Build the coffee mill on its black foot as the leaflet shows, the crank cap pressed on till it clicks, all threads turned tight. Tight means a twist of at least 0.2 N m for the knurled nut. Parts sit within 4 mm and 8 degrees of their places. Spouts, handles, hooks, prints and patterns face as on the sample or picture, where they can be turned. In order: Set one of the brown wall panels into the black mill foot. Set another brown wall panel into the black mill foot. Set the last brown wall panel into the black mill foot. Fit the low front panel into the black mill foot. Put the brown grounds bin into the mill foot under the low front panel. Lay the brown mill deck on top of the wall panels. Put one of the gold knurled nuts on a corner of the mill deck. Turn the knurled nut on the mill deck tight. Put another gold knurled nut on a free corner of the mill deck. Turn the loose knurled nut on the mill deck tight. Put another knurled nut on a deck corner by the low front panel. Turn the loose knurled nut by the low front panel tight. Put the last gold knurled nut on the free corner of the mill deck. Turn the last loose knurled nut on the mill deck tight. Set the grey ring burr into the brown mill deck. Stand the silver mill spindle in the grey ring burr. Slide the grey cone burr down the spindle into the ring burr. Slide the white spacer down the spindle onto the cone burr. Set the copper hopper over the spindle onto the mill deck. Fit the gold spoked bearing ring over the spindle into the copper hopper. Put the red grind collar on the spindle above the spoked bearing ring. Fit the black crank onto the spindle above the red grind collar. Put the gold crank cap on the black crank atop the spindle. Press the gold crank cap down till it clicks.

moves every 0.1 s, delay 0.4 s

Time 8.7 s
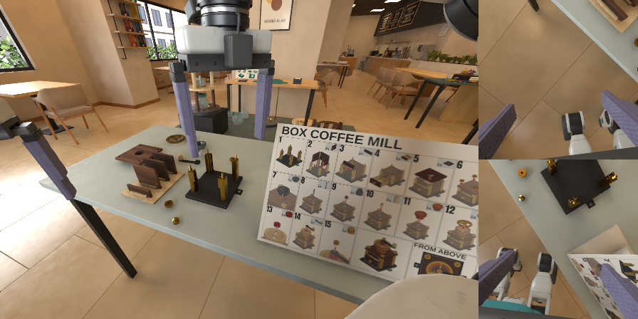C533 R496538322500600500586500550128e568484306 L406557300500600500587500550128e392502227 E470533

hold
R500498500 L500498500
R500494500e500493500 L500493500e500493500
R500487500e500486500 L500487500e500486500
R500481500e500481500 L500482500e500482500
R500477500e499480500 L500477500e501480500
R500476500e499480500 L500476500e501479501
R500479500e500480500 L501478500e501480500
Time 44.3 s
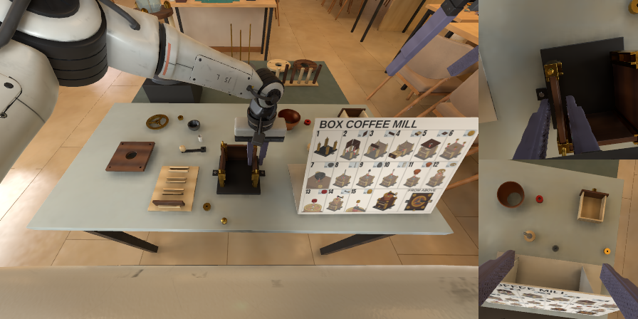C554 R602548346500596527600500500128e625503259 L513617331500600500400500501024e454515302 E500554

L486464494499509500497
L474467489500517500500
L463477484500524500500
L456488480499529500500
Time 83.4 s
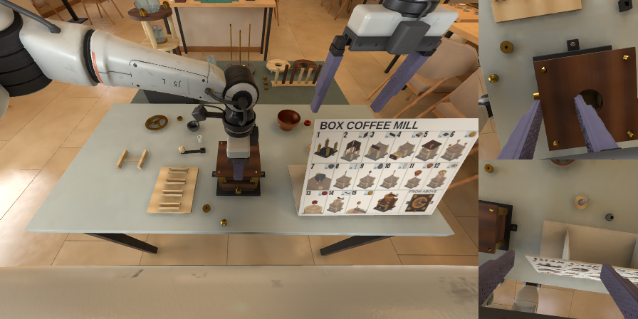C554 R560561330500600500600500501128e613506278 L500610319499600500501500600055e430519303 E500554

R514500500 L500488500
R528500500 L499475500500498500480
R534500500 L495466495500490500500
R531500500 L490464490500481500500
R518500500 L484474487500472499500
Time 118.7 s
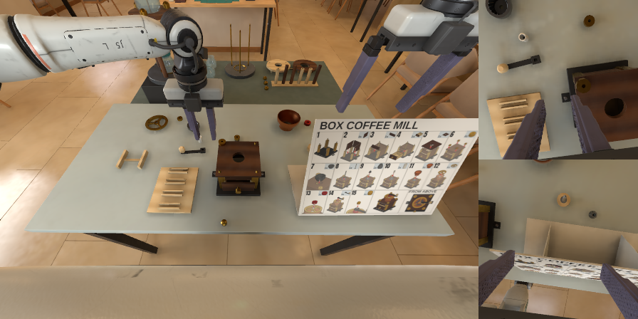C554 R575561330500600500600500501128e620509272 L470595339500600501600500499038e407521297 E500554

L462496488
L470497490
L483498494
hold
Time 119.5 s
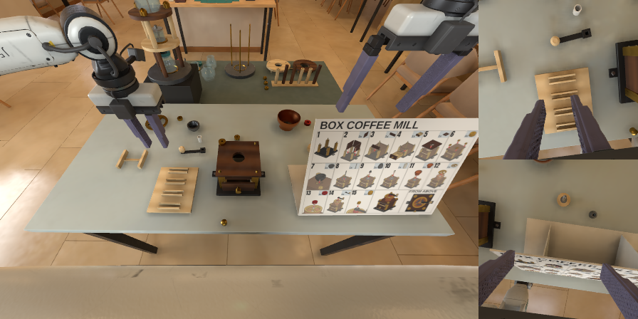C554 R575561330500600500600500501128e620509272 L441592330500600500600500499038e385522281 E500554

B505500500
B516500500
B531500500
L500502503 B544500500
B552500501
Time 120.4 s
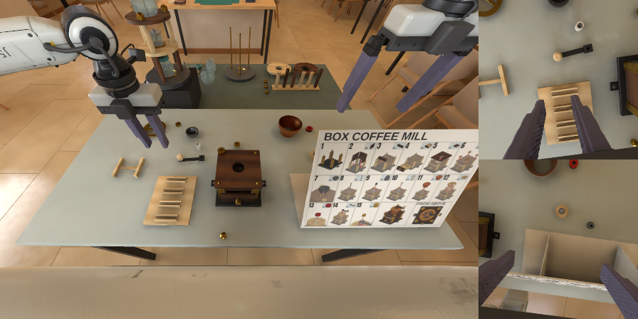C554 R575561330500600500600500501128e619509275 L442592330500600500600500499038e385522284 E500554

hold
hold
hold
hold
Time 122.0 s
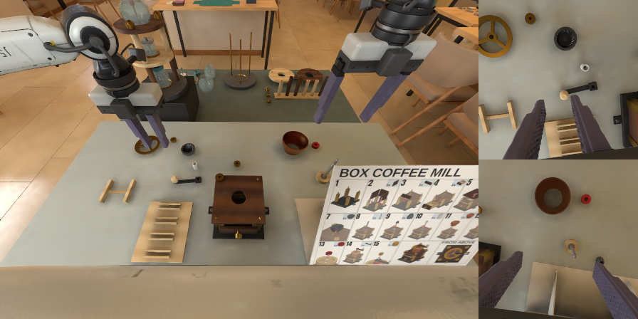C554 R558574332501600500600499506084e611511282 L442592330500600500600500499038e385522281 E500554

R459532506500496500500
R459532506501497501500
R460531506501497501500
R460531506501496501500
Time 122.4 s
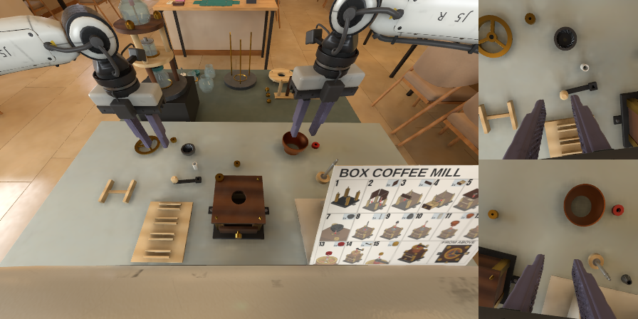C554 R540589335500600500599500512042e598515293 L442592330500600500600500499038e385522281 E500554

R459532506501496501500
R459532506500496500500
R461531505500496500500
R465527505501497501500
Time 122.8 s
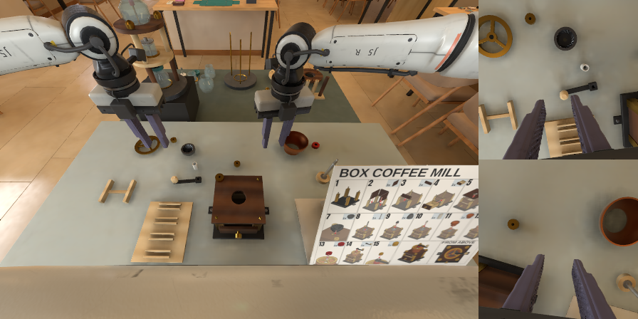C554 R522603338500600500598500517042e583522301 L442592330500600500600500499038e385522281 E500554

R471522504501498501500
R484512502501498500500
R495504501
hold
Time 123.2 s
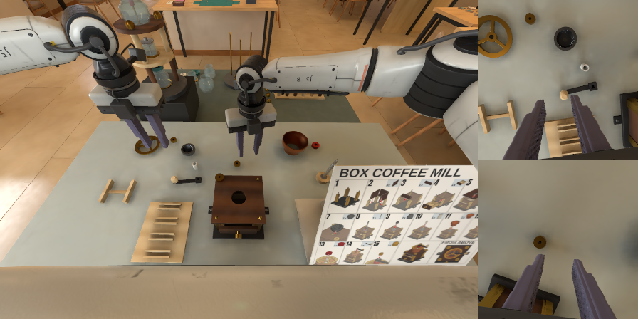C554 R504617340500600499597500523042e565532305 L442592330500600500600500499038e385522281 E500554

hold
hold
hold
hold
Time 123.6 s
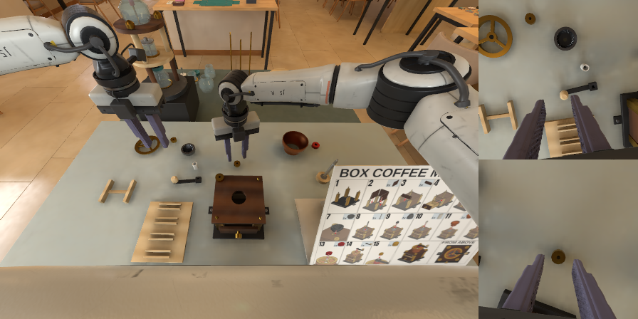C554 R498622341500600500597500525042e561534305 L442592330500600500600500499038e385522281 E500554

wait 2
R501512499e498501500
R501523498e499509499
R500525499e498515499
R500521500e497512499
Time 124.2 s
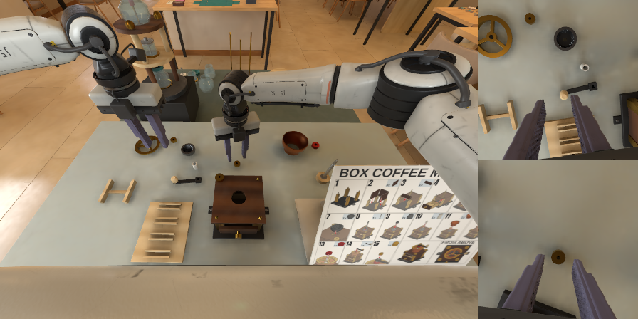C554 R498622341500600500597500525042e561534305 L442592330500600500600500499038e385522281 E500554

R500512500
hold
hold
R500500500500501501460
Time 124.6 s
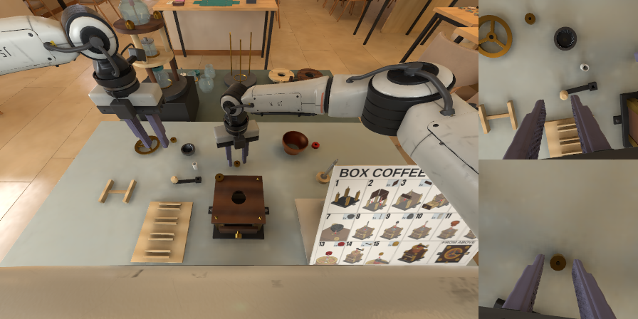C554 R498632340500600500597500525042e559539305 L442592330500600500600500499038e385522281 E500554

R500501500500501501460
R500501500500500500460
hold
R500500500500500500461
hold
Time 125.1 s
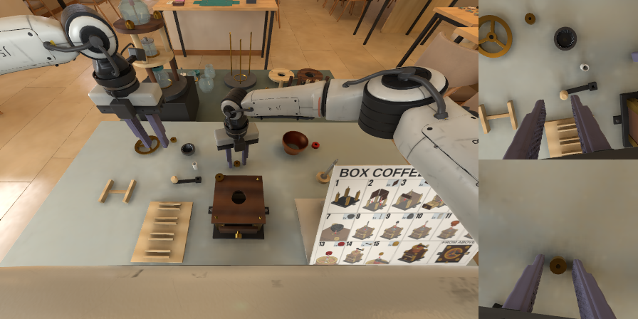C554 R498632340499600500597500524042e560539305 L442592330500600500600500499038e385522281 E500554

hold
hold
hold
hold
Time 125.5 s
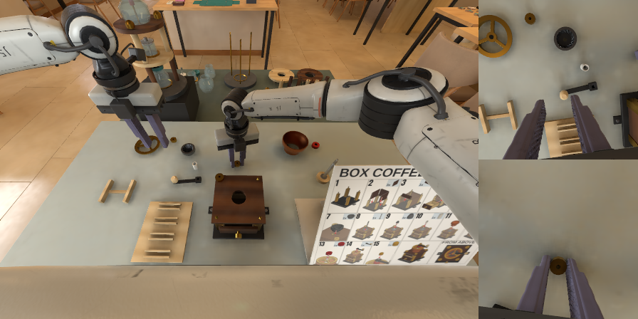C554 R498633340500600500597500525024e560539305 L442592330500600500600500499038e385522281 E500554

R503484498500498500500
R506468494500495500500
R513459488500489500500
R519458481499483499500
R521457477499479499500
R520459473499477499500
R518466466499473500500
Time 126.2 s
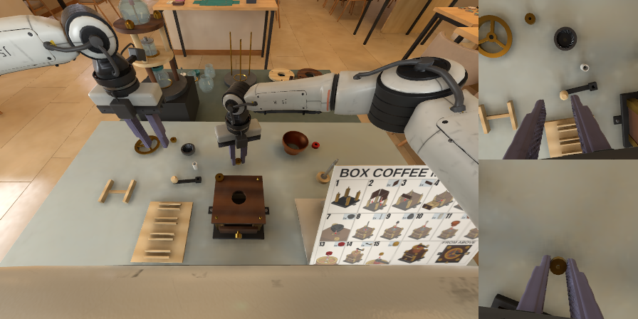C554 R500623338499600501595500530024e566532305 L442592330500600500600500499038e385522281 E500554

R516475460499470500500e526481490
R512488459499472499500
R507499463499476499500
R503502478499485499500
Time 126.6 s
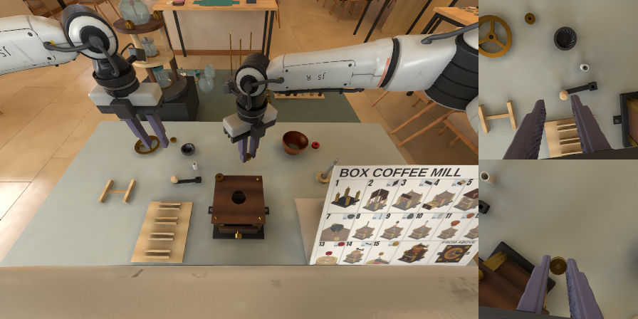C554 R509605327500600501580500560024e580521302 L442592330500600500600500499038e385522281 E500554

hold
hold
R499501500
hold
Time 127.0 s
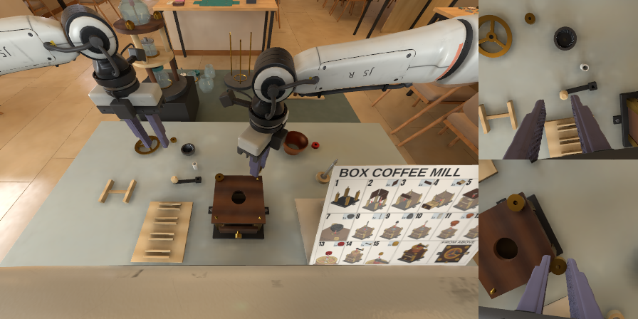C554 R513601311500600501551500586024e586518299 L442592330500600500600500499038e385522281 E500554

R500505499
R501509497500500501500
R501510498
R501508500
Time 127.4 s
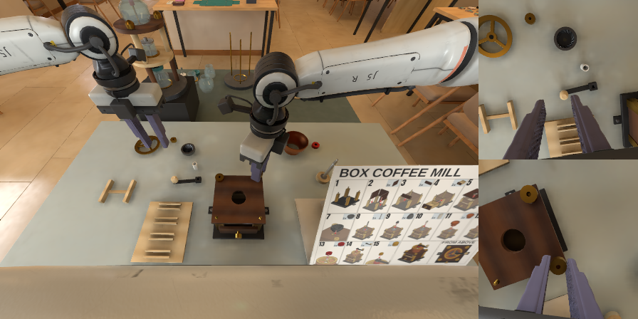C554 R513601310500600500550500587024e586518299 L442592330500600500600500499038e385522281 E500554

R500505500
hold
hold
R500502500500522500500
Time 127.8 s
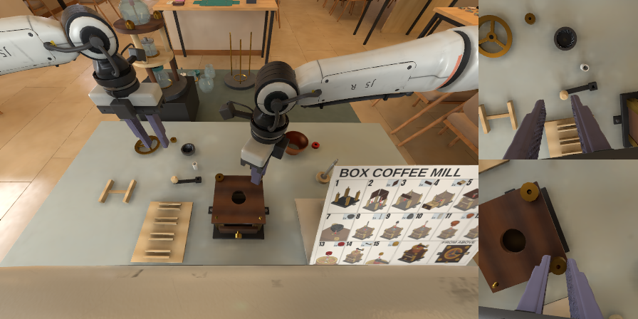C554 R514605310499600500550500587024e586520300 L442592330500600500600500499038e385522281 E500554

R500502500500544500500
R500502500500552500500e497495500
R500502500500553500500
R500502500500553500500
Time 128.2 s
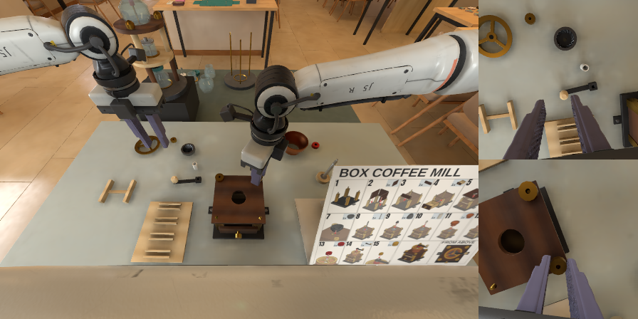C554 R514605310499600500554500584024e586520300 L442592330500600500600500499038e385522281 E500554

R500502500500552500500
R500502500500552500500e497495500
R500502500500553500500
R500502500500553500500
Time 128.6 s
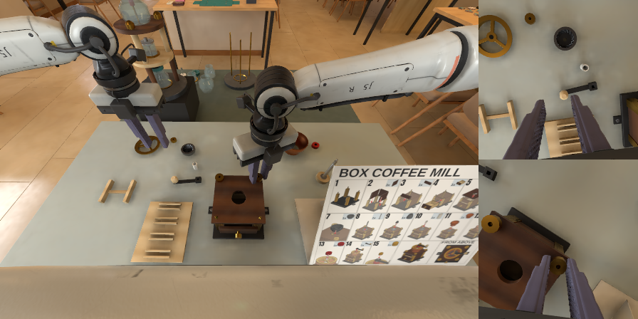C554 R514605310500600501598500522024e586519300 L442592330500600500600500499038e385522281 E500554

R500501500500553500500
R500501500500553500500e498493499
R500501500500553500500
R500501500500553500500
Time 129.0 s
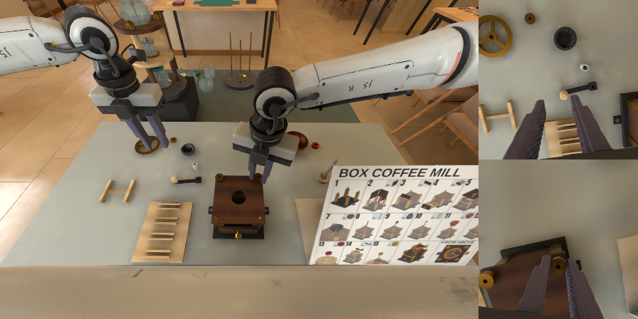C554 R514605310500600501584500445024e585517300 L442592330500600500600500499038e385522281 E500554

R500501500500552500500
R500501500500552500500e497493499
R500501500500553500500
R500501500500552500500
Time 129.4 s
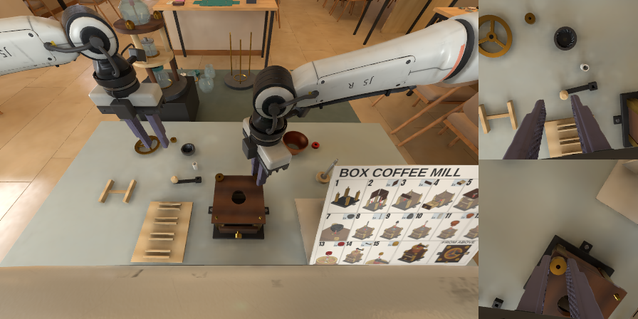C554 R514605310501600500518500402024e584514299 L442592330500600500600500499038e385522281 E500554

R500501500500552500500
R500501500500552500500e497490498
R500501500500552500500
R500501500500552500500
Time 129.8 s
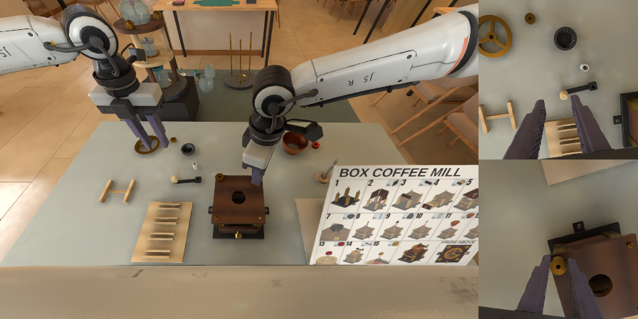C554 R514605310501600500442500419024e583512299 L442592330500600500600500499038e385522281 E500554

R500501500500552500500
R500501500500552500500
R500501500500552500500
R500501500500552500500e494488497
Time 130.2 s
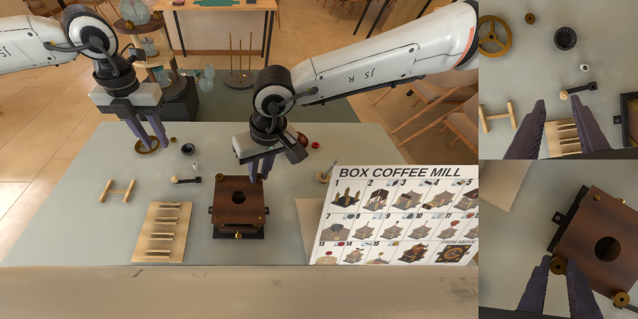C554 R514605310500600499401500485024e582508298 L442592330500600500600500499038e385522281 E500554

R500501500500552500510
R500501500500552500509
R500501500500545500500
R500501500500507500500
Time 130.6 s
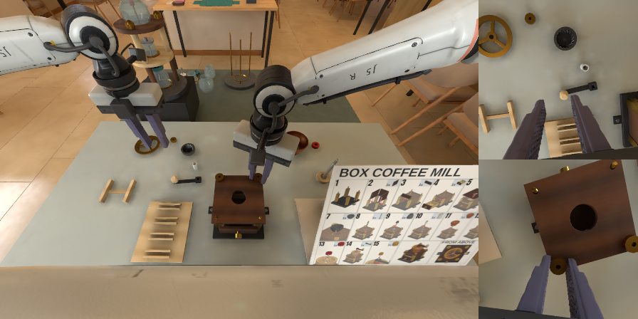C554 R514605310500600499420500560024e580504297 L442592330500600500600500499038e385522281 E500554

R500502500500466500500
R500501500500449500500
R500500500500446500500
R500500500501445500500
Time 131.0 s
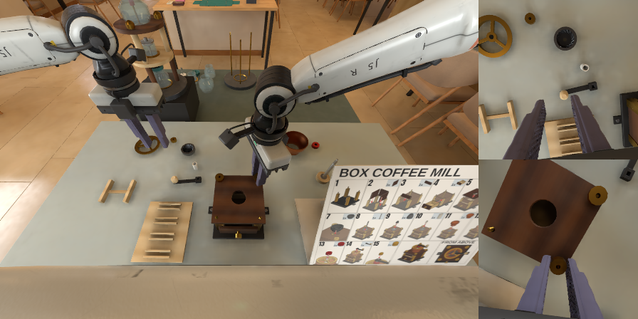C554 R514605310499600500474500597029e578502296 L442592330500600500600500499038e385522281 E500554

R500500500501445500500
R500500500500446500500e501507502
R500500500500446500500
R499499500500446500500
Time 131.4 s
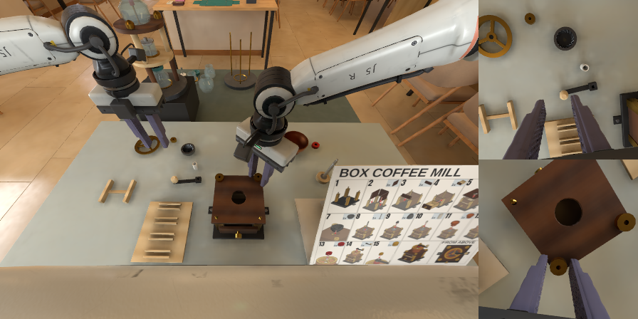C554 R514606310500600499415500552033e581507298 L442592330500600500600500499038e385522281 E500554

R500500500500446500500
R500501501500446500500e502506501
R500500500500445500500
R500500500500445500500
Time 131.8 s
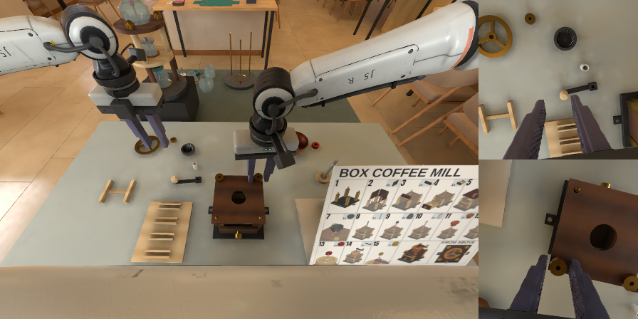C554 R514606310500600500404500471033e582510298 L442592330500600500600500499038e385522281 E500554

R500500500500446500500
R500500500500446500500e501505501
R500500500500446500500
R500500500500446500500
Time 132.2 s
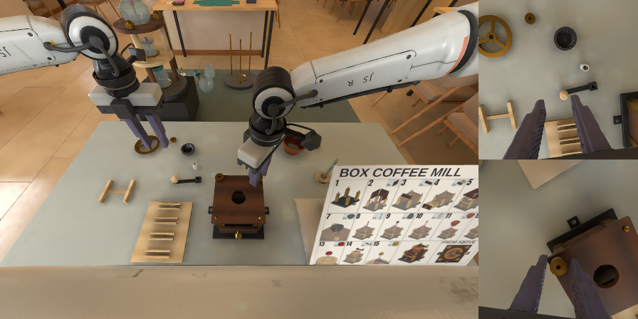C554 R514606310500600500457500410033e584513299 L442592330500600500600500499038e385522281 E500554

R500500500500446500500e502503500
R500500500500446500500
R500500500500445500500
R500501500500445500500
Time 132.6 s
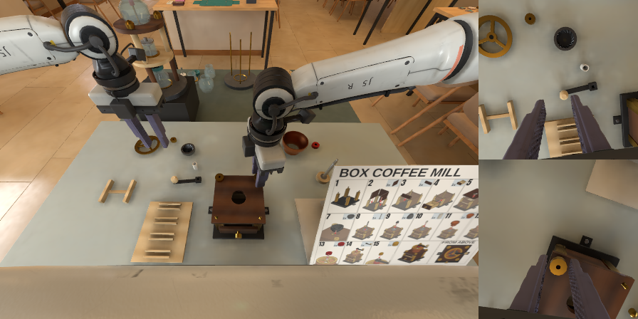C554 R514606310500600500538500408033e585516299 L442592330500600500600500499038e385522281 E500554

R500500500500446500500e499504501
R500500500500446500500
R500500500500446500500
R500500500500446500500e500501500
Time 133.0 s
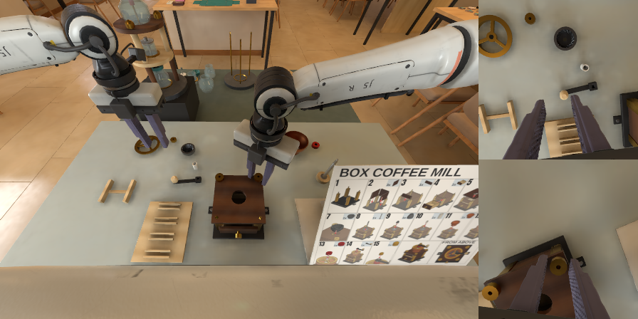C554 R514606310500600500594501467033e586518299 L442592330500600500600500499038e385522281 E500554

R500500500501446500467
R500500500501445500500
R500500500500449499500
R500500500500469499500
